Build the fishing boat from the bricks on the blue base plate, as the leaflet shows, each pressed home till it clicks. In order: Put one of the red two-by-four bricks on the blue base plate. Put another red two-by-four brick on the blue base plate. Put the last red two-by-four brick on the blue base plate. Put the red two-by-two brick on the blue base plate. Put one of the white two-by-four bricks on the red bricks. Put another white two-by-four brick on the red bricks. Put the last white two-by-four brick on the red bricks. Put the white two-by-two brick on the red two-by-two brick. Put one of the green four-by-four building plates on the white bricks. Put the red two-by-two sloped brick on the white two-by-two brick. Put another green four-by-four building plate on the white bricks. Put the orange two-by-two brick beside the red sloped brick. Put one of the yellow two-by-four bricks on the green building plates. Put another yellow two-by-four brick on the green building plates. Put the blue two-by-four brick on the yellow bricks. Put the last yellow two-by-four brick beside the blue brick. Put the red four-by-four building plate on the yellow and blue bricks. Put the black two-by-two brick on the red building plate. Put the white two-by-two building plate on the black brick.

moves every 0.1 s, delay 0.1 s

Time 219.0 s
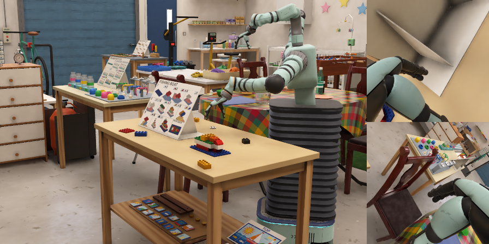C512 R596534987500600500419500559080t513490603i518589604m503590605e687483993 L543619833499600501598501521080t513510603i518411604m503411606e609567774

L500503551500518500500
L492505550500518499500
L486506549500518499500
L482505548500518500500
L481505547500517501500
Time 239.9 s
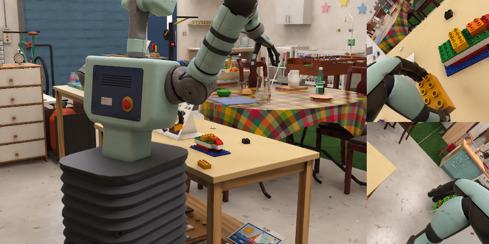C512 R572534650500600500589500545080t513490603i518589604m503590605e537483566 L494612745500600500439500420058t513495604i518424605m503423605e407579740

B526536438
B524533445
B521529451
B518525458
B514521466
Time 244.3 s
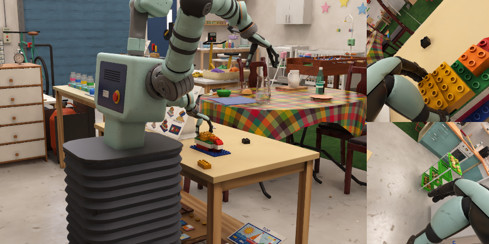C512 R569534644500600500599500515080t513490603i518589604m503590605e509483575 L525624757502600498417501444058t513494604i518424605m503423605e437585779

L499512499t503459489i499528496
L499515500500500500500
L499515500
L499515500
L499513500
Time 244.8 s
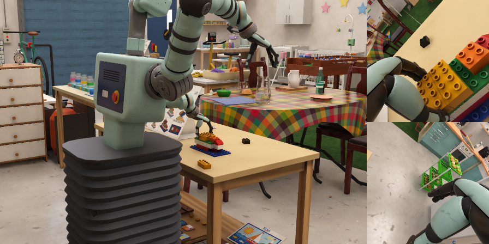C512 R569534643500600500599500515080t513490603i518589604m503590605e509483575 L525626757504600499417502444057t512494604i517425605m503424605e437587778

hold
hold
L498504500t503467494i500521498m500511499
L499500500t501489500i500507500m500504500
L499497500t500501500i500499500m500499500
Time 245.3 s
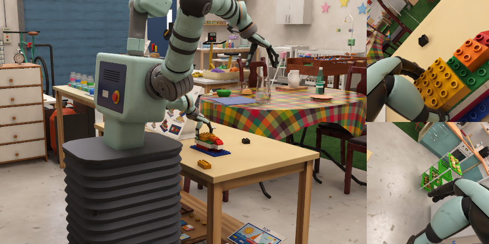C512 R569534644500600500599500515080t513490603i518589604m503590605e509483575 L525628757503600498417502444057t512494604i517425605m504424605e436587778

L499495500t500501500
L498494499t500501500i500498500m500498500
L498494499t500501500i500498500m500498500
Lt500505499i500495500m500494500
L499497500t500510499i500490500m500490500
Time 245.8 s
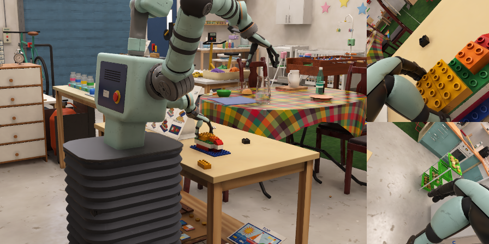C512 R569534644500600500599500515080t513490603i518589604m503590605e509483575 L524626757503600498417501444063t512498604i517422605m504422605e437586778

L500497500t501513499i500492500m500490500
L500495500i501494499
L499484500500501500500
L497472501500503500500t500501500
L490465507500508500500
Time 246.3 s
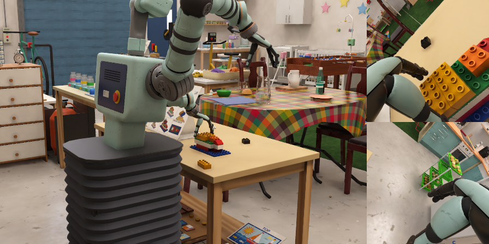C512 R569534644500600500599500515080t513490603i518589604m503590605e509483575 L525624757503600498417501444080t513511603i517412605m504411605e437585779

L482463515501513501500t500499500
L471472524501515501500
L463485530500516501500
L460495533500517501500
L459501533500517500500
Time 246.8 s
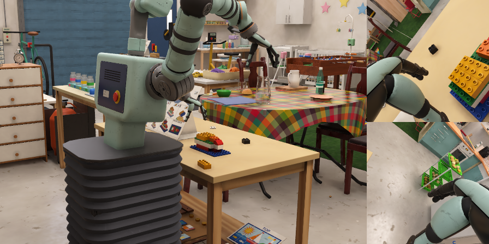C512 R569534644500600500599500515080t513490603i518589604m503590605e509483575 L513608767501600499406501465080t513511603i518412605m504410605e421569787

L459505532500516500500
L459508530500516501500
L459512528501516501500
L460515526501514500500
L459516527501509500500
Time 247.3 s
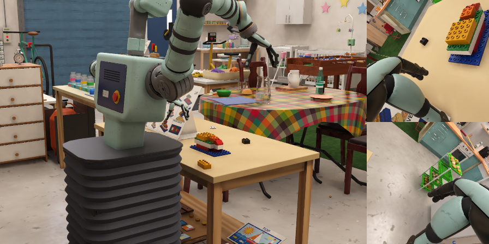C512 R569534644500600500599500515080t513490603i518589604m503590605e509483575 L490612785500600499400500495080t513510603i518412605m504410605e396548784

L459515528501504500500
L459514528
L460514529
L460514529
L459513528
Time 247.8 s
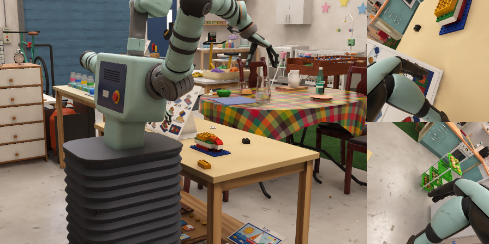C512 R569534644500600500599500515080t513490603i518589604m503590605e509483575 L470620799501600500400501503080t513510603i518412605m504410605e387540779

L460513528
L462513527
L468513522
L477511516
L488505508
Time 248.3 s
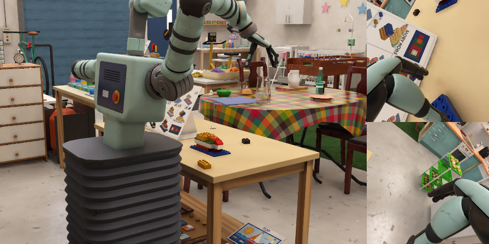C512 R569534644500600500599500515080t513490603i518589604m503590605e509483575 L447629816501600499400501504080t513510603i518412605m504410605e379551774

L496500502
hold
hold
hold
hold
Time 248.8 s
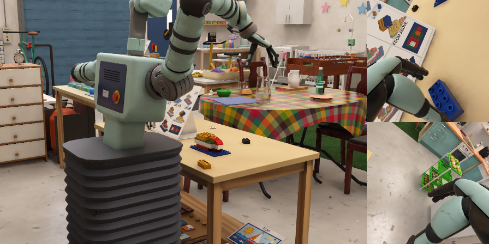C512 R569534644500600500599500515080t513490603i518589604m503590605e509483575 L444631819500600500400500504080t513510603i518412605m504410605e379554773

L501498498
hold
hold
hold
L500503500500501500500t500494502i500505501m500506501
L500508501i500505501
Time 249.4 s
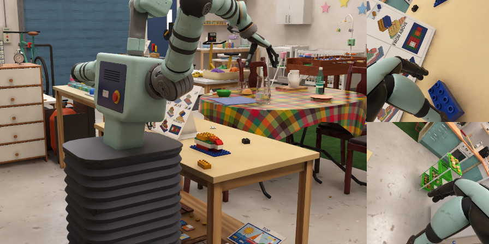C512 R569534644500600500599500515080t513490603i518589604m503590605e509483575 L444631818500600500400500504080t513510603i518412605m504410605e379554773

L500511500i500504500m500505500
L500512499t500497500i500499499m500504500
L500508499t500497500m500504500
L500502498m500505500
L499500499t500498500i500492498m500504500
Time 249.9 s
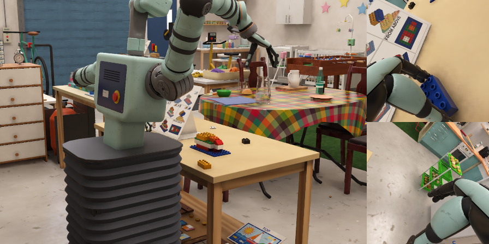C512 R569534644500600500599500515080t513490603i518589604m503590605e509483575 L444637819500600499400500505072t513504605i518421607m504417605e380560773

Lt500497500m500505500
L500500499m500505500
L500498499t500497500m500505500
L500485498t500497500m500505500e499485503
L502471496t500499500i500501501m500501500
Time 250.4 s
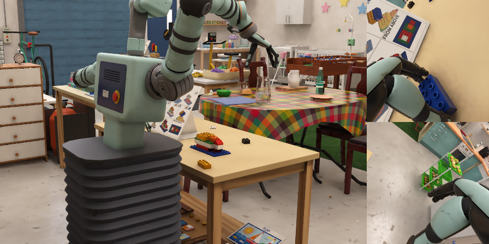C512 R569534644500600500599500515080t513490603i518589604m503590605e509483575 L444638819500600500400500505068t513500605i518413605m504425606e380560773

L511465488t500491501i500506502m500503500
L522465479t500483500i500511502m500505499
L531474471t500481500i500512503m500507499
L537484466t500484499m500509498
L540491464i500506501m500512499
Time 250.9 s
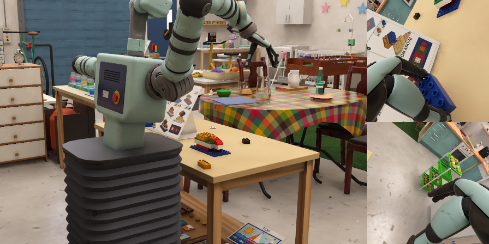C512 R569534644500600500599500515080t513490603i518589604m503590605e509484575 L453622811500600500400500504059t513495605i518422607m504424605e381543775

L541493464
L541492465t499485499
L541491466t499484499m500510499
L542490466500499500500
L543489467500497500500
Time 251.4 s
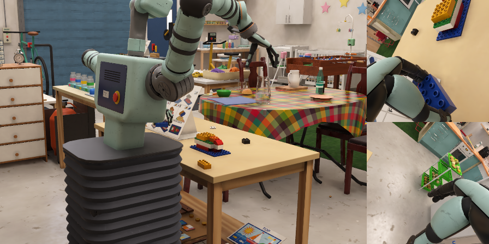C512 R569534644500600500599500515080t513490603i518589604m503590605e509484575 L476619792500600500400500505059t513496605i518423607m503425605e391539781

L543488468499492499500
L543487469500487499500
L543489468500484499500
L543491468500482499500
L542494467500481500500
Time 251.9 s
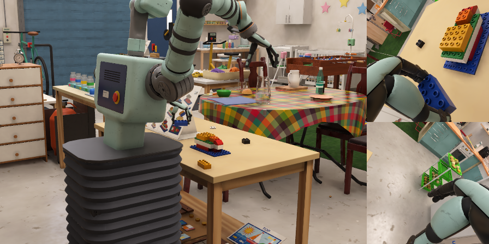C512 R569534644500600500599500515080t513490603i518589604m503590605e509484575 L500614775499600500401499487059t513496605i518423607m503425605e405558786

L541497465500481500500
L540501465500482499500
L537503465500483499500e559532482
L530505470500485500500
L523506477501488500500
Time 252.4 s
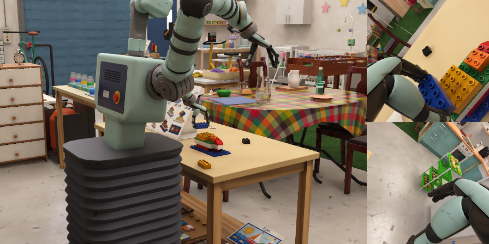C512 R569534644500600500599500515080t513490603i518589604m503590605e509484575 L523613757500600499411500454059t513496605i518423607m503425605e437578783

L512504487
L503500496500498500500
hold
L498499500
L498500500499501499500
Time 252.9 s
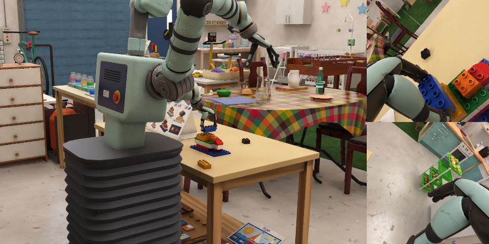C512 R569534644500600500599500515080t513490603i518589604m503590605e509483575 L530615750500600500417500444059t513496605i518423607m503425605e448583778

L497505502497502496500
L496509503495503494500
L497508502
L498504501499501498500
hold
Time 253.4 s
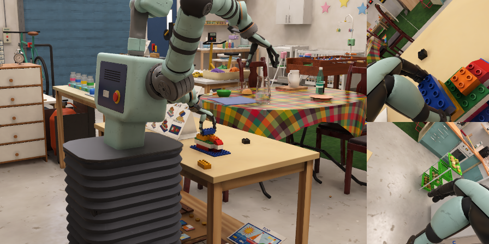C512 R569534644500600500599500515080t513490603i518589604m503590605e509483575 L529618751505600495415502447059t513496605i518423607m503425605e442585778

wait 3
L499499500
hold
L498499500
Lt499484499i499504500m502510499
hold
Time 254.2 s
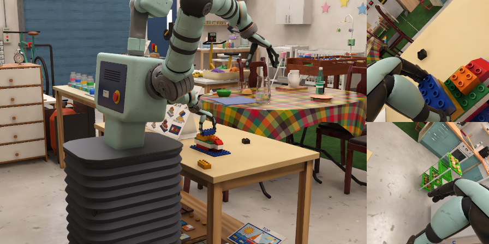C512 R569534644500600500599500515080t513490603i518589604m503590605e509483575 L528619751506600495415503447059t513496605i518423607m503425605e441585778

hold
L501498499500499501500
L502498499501499502500
hold
hold
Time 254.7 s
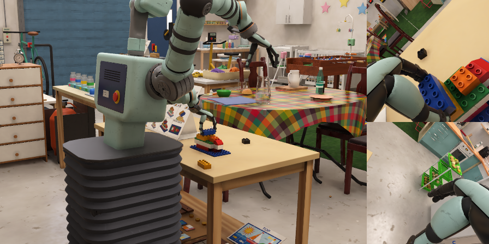C512 R569534644500600500599500515080t513490603i518589604m503590605e509483575 L529619751505600495416502447059t512496605i517423607m504425605e443585778

L499499499
L499500499
L499501500
L499501500
L499501500
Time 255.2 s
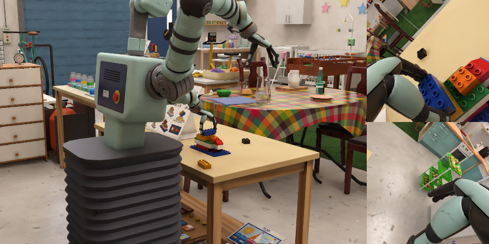C512 R569534644500600500599500515080t513490603i518589604m503590605e509483575 L529619751504600496415502447059t512495605i517423607m504425605e443585778

hold
hold
L499499500
L499497500
L499497500500499500500
hold
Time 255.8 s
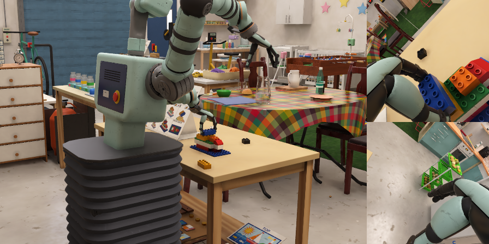C512 R569534644500600500599500515080t513490603i518589604m503590605e509483575 L529619751504600496416501446059t512496605i517423607m505425605e443585778

L499499499
L499500499
L499501500
L498501500
L498501500
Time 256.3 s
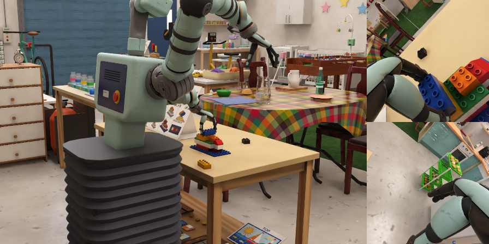C512 R569534644500600500599500515080t513490603i518589604m503590605e509483575 L529619751504600496416501446059t512496605i517423607m505425605e443585778

Lt501484500m499511499
hold
hold
L499503500t501473497i500511501m500514498
L499505500t502463493i500518501m500517497
L499508500t502462492i500518500m500517497
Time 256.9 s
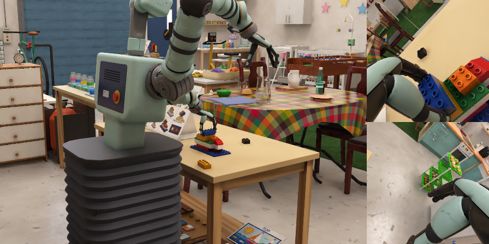C512 R569534644500600500599500515080t513490603i518589604m503590605e509483575 L529620751504600496416502446058t513495605i517424607m504425605e443585778

L499512500i500519500m500518497
L499515500
L499515500t503462491i500520499m500517497
L499515500
hold
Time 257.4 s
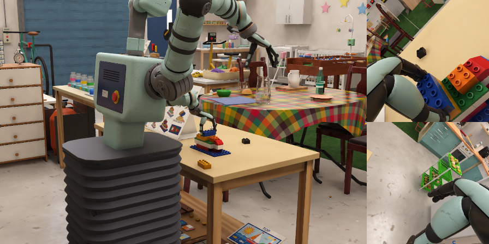C512 R569534643500600500599500515080t513490603i518589604m503590605e509483575 L529621751505600497416503446057t512495605i517425607m503425605e442586777

L499513501
hold
Lt502470496i499515501m500512499
L498505500t500489500i500505501m500504500
L499501500t500501500i500499500m500499500
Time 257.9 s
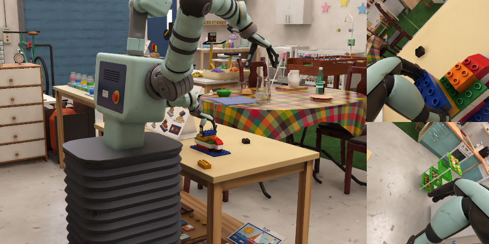C512 R569534643500600500599500515080t513490603i518589604m503590605e509483575 L529623751505600496416502446058t513495605i518424607m503425604e442587777

L499498500m500499500
L498495500t500501500i500499500m500498500
L498494500t500501500i500498500m500498500
L498495499t500506500i500494499m500494500
L499496499t500513498i500492498m500489500
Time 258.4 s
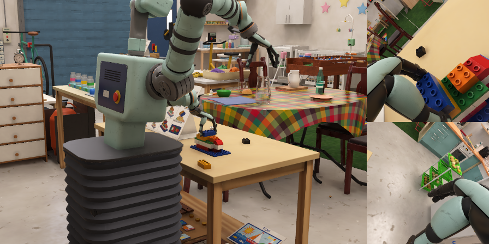C512 R569534644500600500599500515080t513490603i518589604m503590605e509483575 L529622751504600496416501446064t513499604i518422607m503423605e442586777

L500496500i500492498m500489500
Lt500507499
L499495500i500497499m501497500
L498485498500501500500
L497476494500504500500
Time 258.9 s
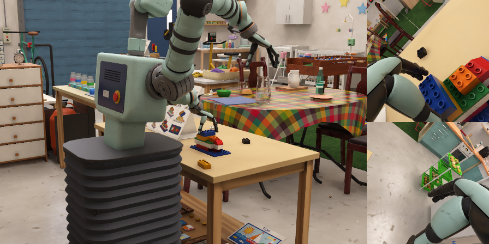C512 R569534644500600500599500515080t513490603i518589604m503590605e509483575 L529620751504600496416501446080t513511603i518412605m503411605e443586777

L496480487500510500500
L495488479500516500500i500499500
L494493475500518500500
L493495474501518501500
L493496475501519500500
